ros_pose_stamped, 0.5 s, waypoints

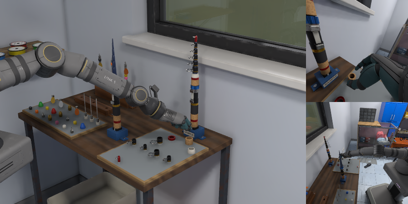R 611 -390 78, 61 -6 -79, -10 -100 0, 22, tips 13 16 105, 13 63 105, 5 37 63. Base. Camera -677 -905 748, 83 41 -38, 43 -90 -2
pose: {position: {x: 0.6109, y: -0.3898, z: 0.0782}, orientation: {x: 0.945, y: -0.048, z: 0.324, w: 0.014}}
gripper: {position: 0.0216}
thumb: {thumb_x: 0.0128, thumb_y: 0.0156, thumb_z: 0.1046}
index: {index_x: 0.0129, index_y: 0.0625, index_z: 0.1054}
middle: {middle_x: 0.0055, middle_y: 0.0370, middle_z: 0.0625}
base: {forward: 0.0000, left: 0.0000, turn_left: 0.000}

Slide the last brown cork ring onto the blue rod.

pose: {position: {x: 0.6193, y: -0.4079, z: 0.0585}, orientation: {x: 0.944, y: -0.043, z: 0.326, w: 0.015}}
gripper: {position: 0.0208}
thumb: {thumb_x: 0.0130, thumb_y: 0.0160, thumb_z: 0.1047}
index: {index_x: 0.0129, index_y: 0.0627, index_z: 0.1054}
middle: {middle_x: 0.0055, middle_y: 0.0370, middle_z: 0.0627}
base: {forward: 0.0001, left: -0.0003, turn_left: 0.000}
